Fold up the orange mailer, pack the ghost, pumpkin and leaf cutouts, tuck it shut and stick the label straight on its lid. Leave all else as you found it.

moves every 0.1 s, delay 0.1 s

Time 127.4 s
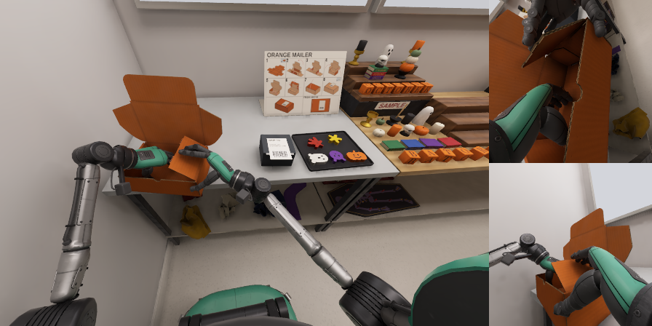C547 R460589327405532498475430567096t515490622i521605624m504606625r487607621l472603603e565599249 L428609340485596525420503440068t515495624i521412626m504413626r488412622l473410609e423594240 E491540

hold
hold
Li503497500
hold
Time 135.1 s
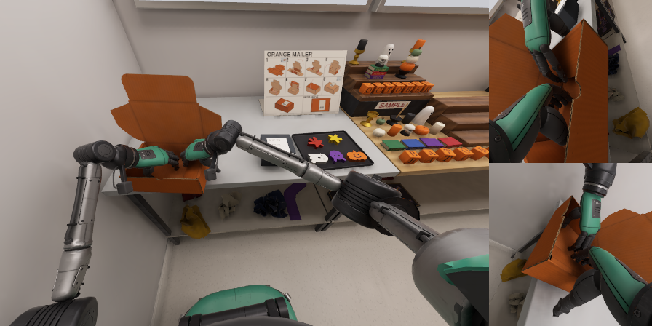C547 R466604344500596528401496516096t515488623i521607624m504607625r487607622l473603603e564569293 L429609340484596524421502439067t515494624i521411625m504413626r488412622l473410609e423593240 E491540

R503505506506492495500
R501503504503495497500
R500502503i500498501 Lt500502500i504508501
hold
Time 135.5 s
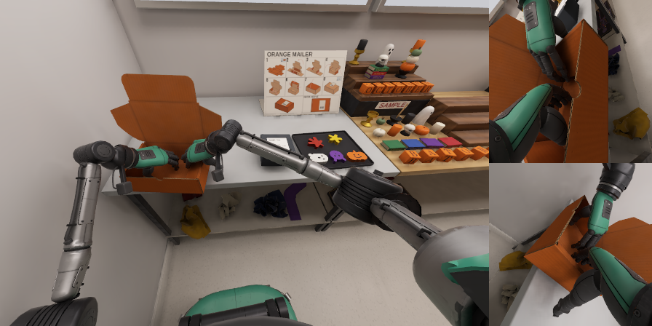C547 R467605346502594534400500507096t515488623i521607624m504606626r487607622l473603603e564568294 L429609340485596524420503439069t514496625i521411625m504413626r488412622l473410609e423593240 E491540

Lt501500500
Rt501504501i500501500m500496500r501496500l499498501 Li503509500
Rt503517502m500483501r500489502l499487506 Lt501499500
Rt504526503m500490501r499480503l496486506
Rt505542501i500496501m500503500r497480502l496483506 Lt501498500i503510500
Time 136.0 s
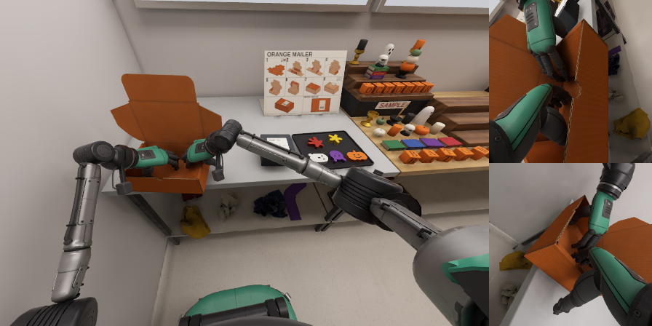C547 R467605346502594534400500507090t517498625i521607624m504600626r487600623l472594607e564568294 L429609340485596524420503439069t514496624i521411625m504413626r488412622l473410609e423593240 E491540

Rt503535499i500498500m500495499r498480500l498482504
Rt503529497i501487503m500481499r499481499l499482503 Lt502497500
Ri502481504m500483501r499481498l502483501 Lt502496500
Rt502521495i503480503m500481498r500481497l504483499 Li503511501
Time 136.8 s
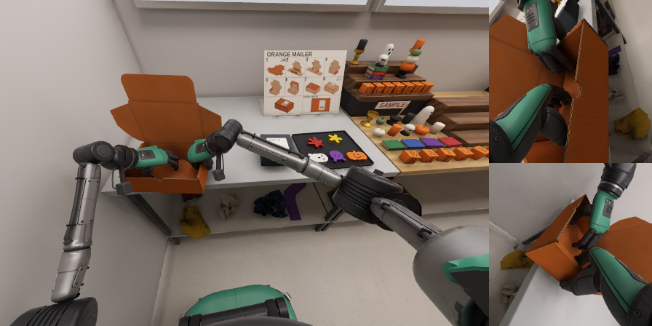C547 R467605346503594534400501506022t521532626i524570629m504567622r484564622l471559612e564567294 L429609340485596525420503440067t515495624i521412625m504413626r488412622l473410609e423593240 E491540

Ri498482497m500484492r505484493l507486495
Ri498484497m500485491r504484492l508486495 Li502512501
Ri499490498m501486490r502485491l508486494 Li502512500
Li502512500
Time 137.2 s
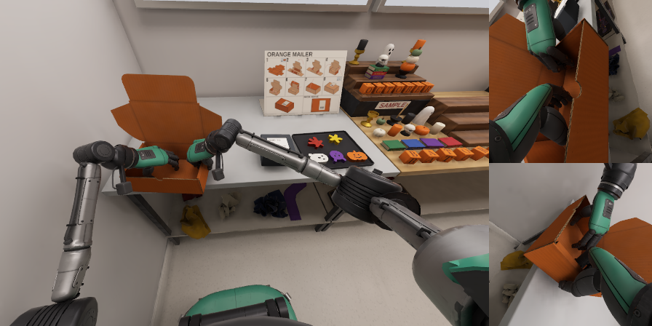C547 R467605346503594533400501506008t522531626i522554627m504553615r490552617l474551610e564567294 L429609340485596524420503440067t515494625i521412626m504413626r488412622l473410609e423593240 E491540

Ri500498499l503496498
R500500501501502501500t494513496i499495498m500503504r500501501l499504499
R500500502506501503500t496531488i498486494m501513511r498510506l498506500 Lt503496500i502512500
R501499502510501505500t499545478i497478490m501508510r498507505
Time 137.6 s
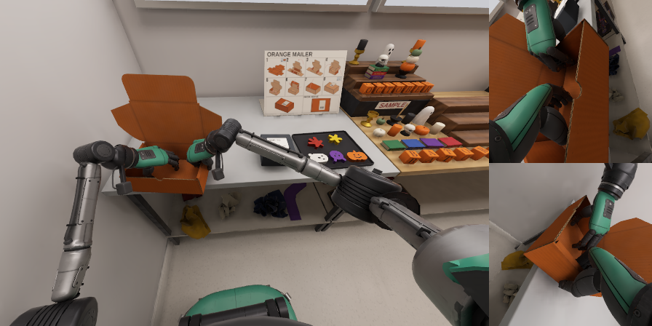C547 R467605346503594534400501506006t521531626i521551626m504552615r490551616l474551609e565568294 L429609340485596524420503440067t515494625i521412625m504413626r488412622l473410609e423593240 E491540

R500499504513500505500t502549472i497474487m501502504r498501501l499501500
R499498504513499505500t502545474i496470484m500496499r499498499l502496498 Li502510500
R499498505514499505500t502545474i496469484m500495498r500496499l503492497
R500497506513499505500 Lt502498500i502509500
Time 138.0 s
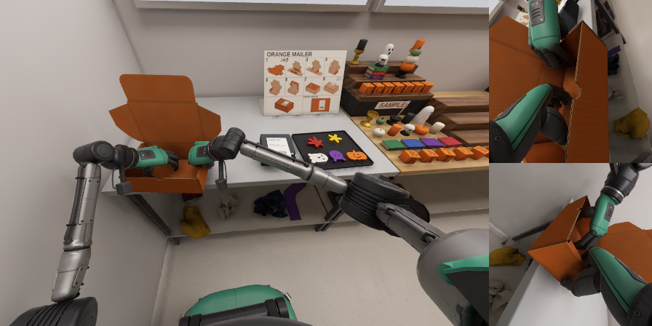C547 R468605346497587548400494505004t521536625i521553627m504557622r488557620l473557610e570571290 L429609340485596524420503440064t515493624i521414625m504413626r488412622l473410609e423593240 E491540

R500497505510500504500m500499500l503493497
Rr501495498l504492497
Lt502499500i502508501
Lt502500500
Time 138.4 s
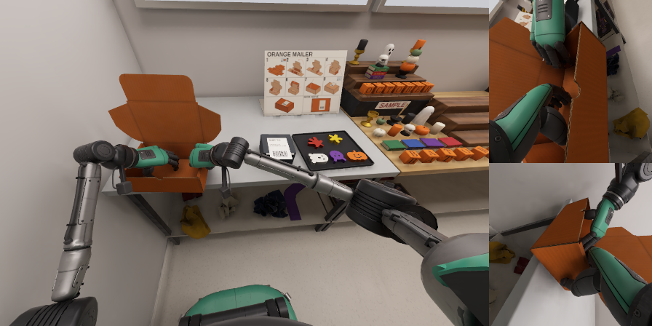C547 R468605347494583556400491503004t521536625i522553627m504557622r488557621l473558610e571572289 L429609340485596524420502440063t515492624i521415625m504413626r488412622l473410609e423593240 E491540

Rt501543476i496471485l502496498 Li502507501
R499500505t500536482i497475488m500501500
R498503505t498529488i497479491m500503501r500497499l503497498 Lt502501500i502506500
R498506505t498523492i498483493m500505502
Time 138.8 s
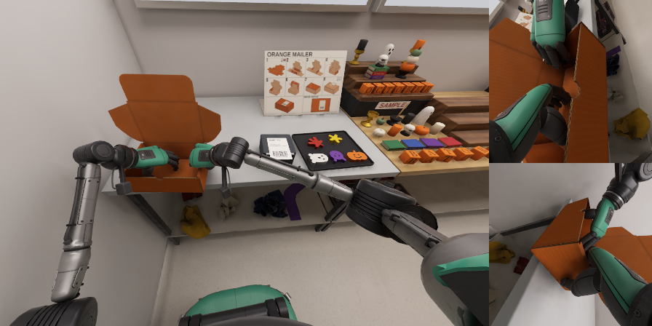C547 R468605347494582556400491503005t521536625i522553627m504558622r488557621l473558610e571572289 L429609340485596525420503440063t515492624i521415626m504413626r488412622l473410609e423593240 E491540

R499508505t497520494i498485494r500498499
R499510505t498518494m500503501l501498499 Lt502502500i503505500
R500512504t498517495i496487495
R500514505t500516495i499489496m500502500r500499500l500499499 Li503505501
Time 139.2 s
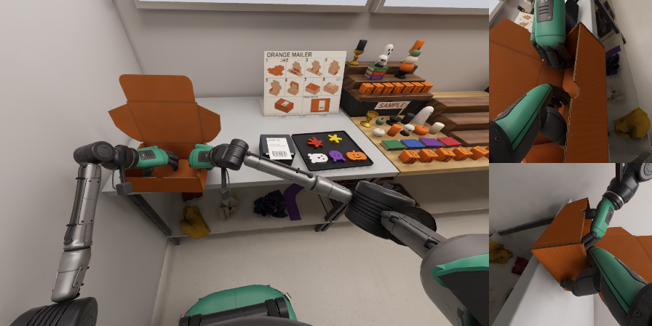C547 R467606347493581558401490503009t518534626i521552626m504562624r488557621l475558609e571573289 L429609341484596525420503440063t515492624i520414625m504413626r488412622l473410609e423593240 E491540

R500515505r499500500 Lt503503501i504504501
Rt502515495l500500499
R500512504t499516495i499491496l498503501
Ri499491497 Lt503504500
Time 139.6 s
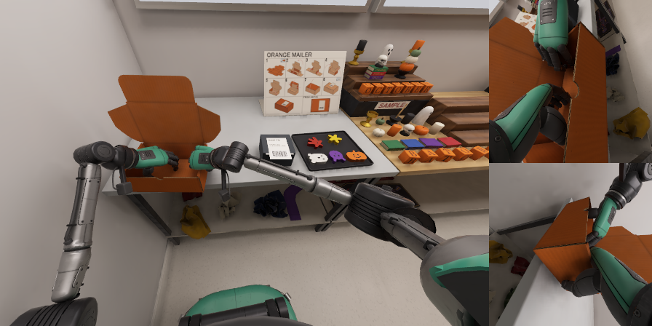C547 R467607348493581558401489503010t516534626i522552626m504564624r487557621l474558608e571574288 L428609341484596525420502439064t515492625i520414626m504413626r488412622l473410609e423593241 E491540

Rr501500500l499503501 Li504503500
R500510505499500499500t501517495l500501500
R501503506497498495500t501520494i498488496m500499500l500499500 Lt502504500
R501495506494497490500l500499500
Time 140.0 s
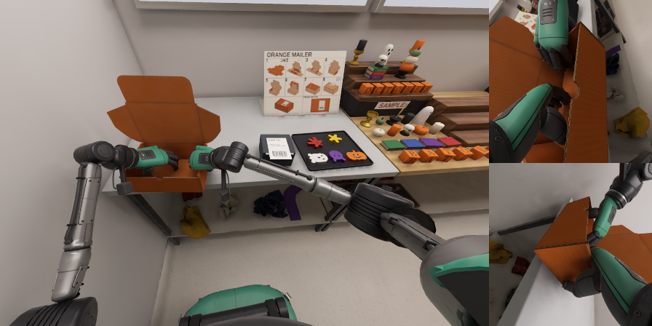C547 R467607348494582557401490503009t515534625i522553626m504564624r488558621l473561609e570573289 L428609341484596524420502439065t515494625i520414625m504413626r488412622l473410609e423593241 E491540

R501488505490497488500e488477520 Li505502501
R499483502488499488500t500517494i499485495e483475520
R498479499488500488500
R497477497487501488500t499514495 Lt500501499
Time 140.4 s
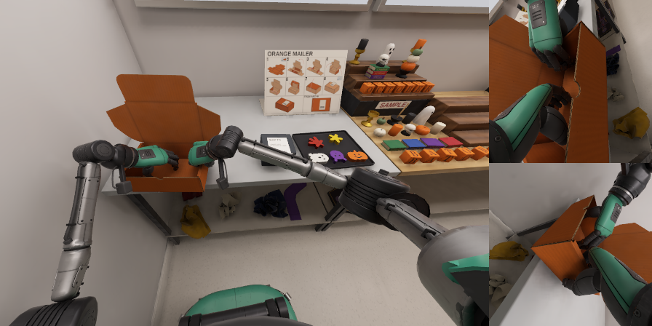C548 R468604347507589544400507501007t517538625i522557627m504563624r488558621l473560609e564564295 L429609340485596524420502440067t517495625i522414625m504413626r488412622l473410609e423593240 E491540

R497475495487501488500t498514495 Li503501500
R497476495487502488500 Lt500500499
R497485496488502490500 L499508499t499499500i502500500
R498494498491502493500 L500503500t499498501
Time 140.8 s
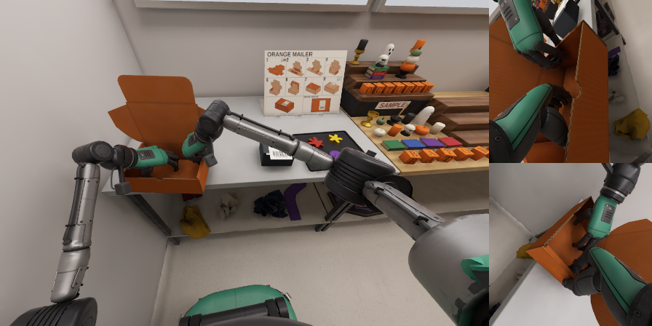C547 R468596344522594527403523501008t516537625i522558627m504563624r488557621l473560609e554557300 L429609340486596525420503440068t516496624i523414625m504413626r488412622l473410609e423593240 E491540

R503498501495500496500 L504503502497499503500i501500501
R509499504498499498500 L510504504498498503500t499498500i501499501
R518500510499498499500 L518505507499497502500
R525500514499496499500 L525505510499496502500i500498501e508500507
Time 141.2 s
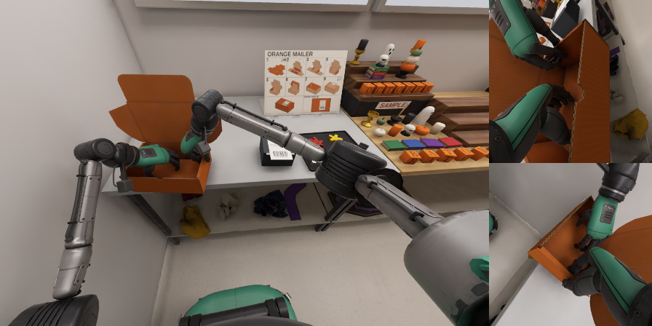C548 R470595345527594522404527499009t516536625i522557627m504563624r488557621l473560609e555556300 L432608341485596523421502439065t515494624i524415625m504413626r488412622l473410609e425593241 E491540

R531501519500495500500 L531505512498496502500i500497501e504498509
R535501521500495500500 L535505513499495502500i499497500e502496510
R537501522500495499500 L537505514499494501500i499497500e502495512
R537500522499494499500 L539504515499494501500i498498500e504494514
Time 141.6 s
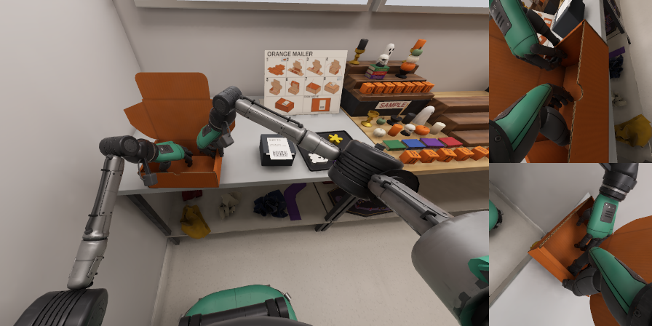C548 R483596353525594523404527493009t516536625i522557627m504563624r488557621l473560609e563555300 L444608346482596522425501434066t515493624i523413626m504413626r488412622l473410609e426592245 E491540

R536501521499494499500 L538504515499495501500i498499500e502492517
R535500521499494499500 L538503514500495501500e500491518
R533501520500495499500 L535504513500495501500e503491518
R530500518500495499500 L532503512499495501500e503490518
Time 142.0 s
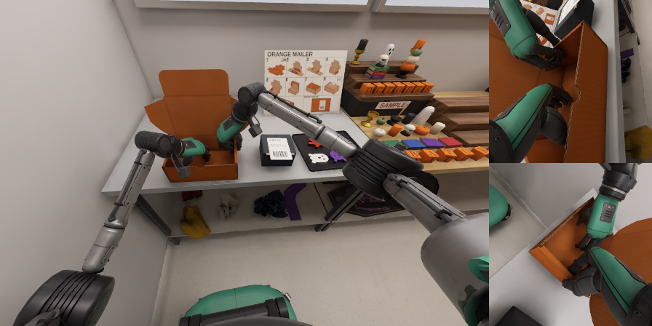C548 R498596362523594525405527485009t516536625i522557627m504563624r488557621l473560609e569554300 L460608352481596520430501429066t515493624i521412626m504413626r488412622l473410609e427588252 E491540

R525499515500496499500 L526502510499496500500i500500499e500489516
R519500511499497499500 L519503507500497500500e498490513
R512500507 L511503505500498500500i500501500e499494508
R506500503500499499500 L506502503i500501500
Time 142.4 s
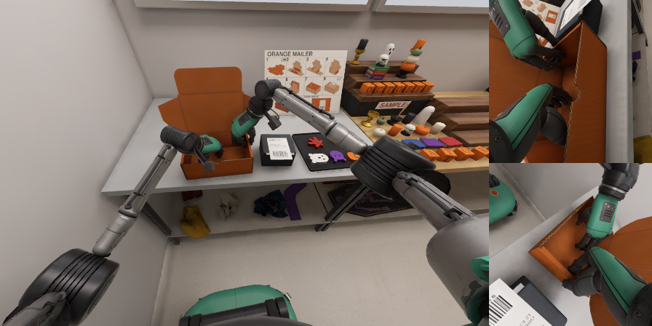C548 R507596367522594526406527481009t516536625i522557627m504563624r488557621l473560609e571553299 L470609356480596519434501425066t515493624i520412625m504413626r488412622l473410609e427585258 E491540

R503499501t498515495
R501499500
hold
Li501501501
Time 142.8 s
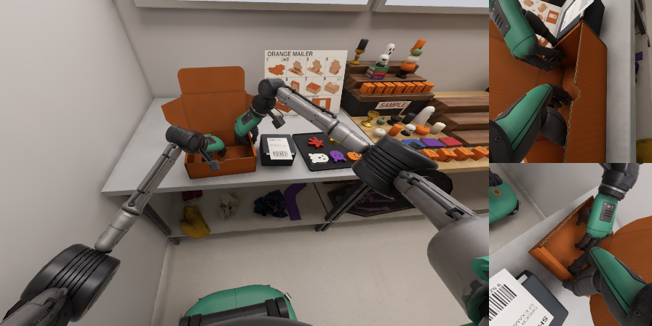C548 R508596368522594526406527481009t516536625i522557627m504563624r488557621l473560609e571553299 L471609356480596519434501425066t515493624i520412625m504413626r488412622l473410609e428585258 E491540

R500501500t498512496i499486496
Rt499505499i500495499
R500499500t500499500i500501500 L499500500
R500497499i499502500m500502500r500502500l500502500 L499493499i500502500
R500495499t500499499i499502500m500503500r500503500l500503500 L500486499i500502500
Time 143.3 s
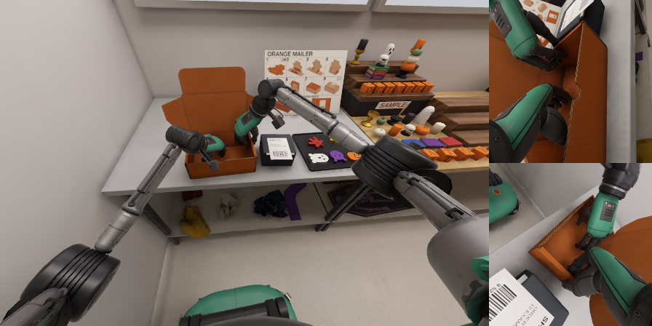C548 R508596368522594526406527481012t516534626i522558628m504563624r488557621l473560609e571552299 L471608356480596519434501425066t515493624i521412626m504413626r488412622l473410609e427584258 E491540

Rt500499499i500504500m500503500r500504500l500503500 L500487500i500501500
Rt500495499i500508500m500505500r500505500l500505500 Li500499500
R500500500t499493499i500514498m500508501r500507500l500506500
Ri500514498m500506501r500504501l500504500
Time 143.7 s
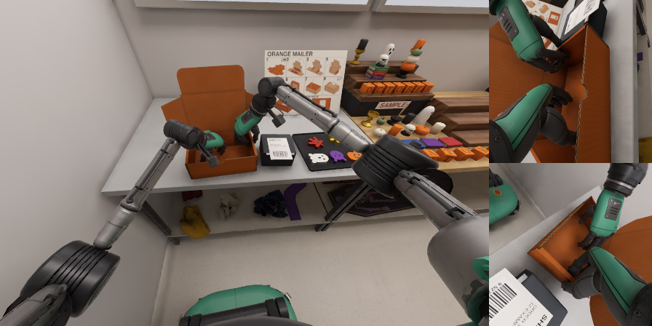C548 R509595368522594526406528480018t516530625i521559628m504568624r488562621l472565609e571552300 L471605356480596518434500425065t515493624i521413626m504413626r488412622l473410609e427584259 E491540

Rt499498500i500509498m500502501
Rt499501500i500500499m500498501
R500499499i500496499m500496500
R500499498m500496500
